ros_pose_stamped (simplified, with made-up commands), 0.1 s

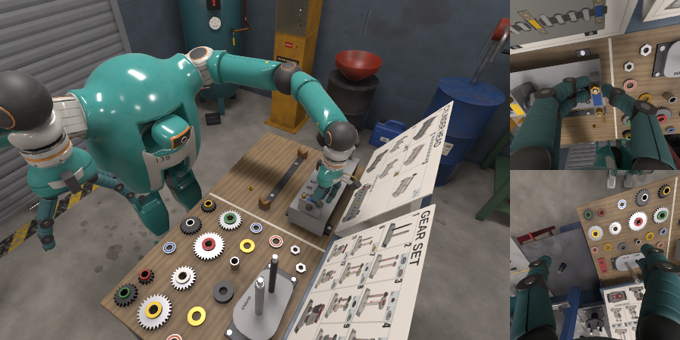R 418 -319 1205, 0 0 -100, 0 100 0, 126, tips 0 -75 146, 12 74 147, -12 74 147. L 615 188 981, -1 0 -100, 1 -100 0, 17, tips 0 18 146, 12 -16 146, -12 -17 147. Base. Camera 845 -343 1629, -49 52 -70, 72 69 1
right_pose: {position: {x: 0.4177, y: -0.3188, z: 1.2051}, orientation: {x: 0.000, y: 1.000, z: 0.002, w: 0.000}}
right_gripper: {position: 0.1261}
right_thumb: {thumb_x: 0.0000, thumb_y: -0.0749, thumb_z: 0.1456}
right_index: {index_x: 0.0115, index_y: 0.0736, index_z: 0.1467}
right_middle: {middle_x: -0.0115, middle_y: 0.0736, middle_z: 0.1467}
left_pose: {position: {x: 0.6147, y: 0.1883, z: 0.9811}, orientation: {x: 1.000, y: 0.003, z: -0.006, w: 0.002}}
left_gripper: {position: 0.0171}
left_thumb: {thumb_x: 0.0000, thumb_y: 0.0181, thumb_z: 0.1456}
left_index: {index_x: 0.0115, index_y: -0.0156, index_z: 0.1463}
left_middle: {middle_x: -0.0115, middle_y: -0.0166, middle_z: 0.1470}
base: {forward: 0.0000, left: 0.0000, turn_left: 0.000}

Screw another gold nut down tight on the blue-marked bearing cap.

right_pose: {position: {x: 0.4177, y: -0.3189, z: 1.2052}, orientation: {x: 0.000, y: 1.000, z: 0.002, w: 0.000}}
left_pose: {position: {x: 0.6145, y: 0.1905, z: 0.9811}, orientation: {x: 0.990, y: 0.142, z: -0.005, w: 0.002}}
left_gripper: {position: 0.0172}
left_thumb: {thumb_x: 0.0000, thumb_y: 0.0185, thumb_z: 0.1456}
left_index: {index_x: 0.0115, index_y: -0.0152, index_z: 0.1461}
left_middle: {middle_x: -0.0115, middle_y: -0.0167, middle_z: 0.1470}
base: {forward: -0.0001, left: 0.0000, turn_left: 0.000}
